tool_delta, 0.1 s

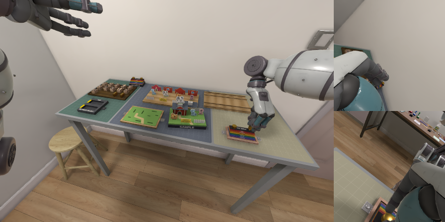R 391 395 398, 1 100 -1, -13 0 -99, 6, tips 22 39 153, 24 75 155, 9 55 85. L -227 8 443, 72 21 66, 69 -33 -64, 119, tips 21 14 152, 30 -130 154, 6 -130 154. Base. Camera 454, 0 62 79, 100 0 0

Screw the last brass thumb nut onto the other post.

R501500503500500500494t501505498i500496499m500500500 L500500500 B500500500
